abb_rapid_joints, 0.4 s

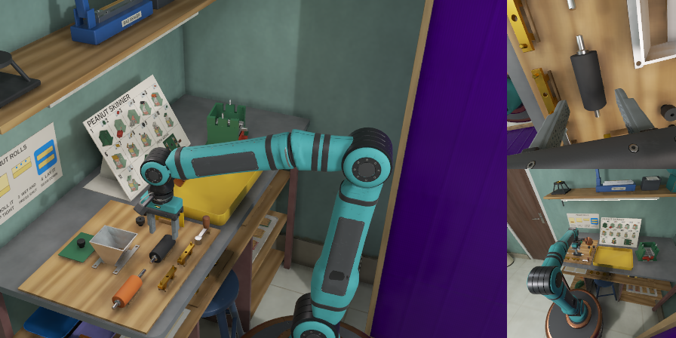R joints -82 -12 118 -1 74 100, 130 459 81, 1 0 -100, 31 95 1, 62. Base. Camera -1182 162 1146, 84 3 -54, 5 -100 2
MoveAbsJ [-81.7,-11.9,117.7,-0.6,73.9,99.9], vmax, fine, tool0;
g_MoveTo 62.0;
Set_base [0.0,0.0,0.0];

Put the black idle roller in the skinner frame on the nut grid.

MoveAbsJ [-83.0,-11.3,118.2,0.0,73.0,102.2], vmax, fine, tool0;
Set_base [0.1,-0.1,0.0];
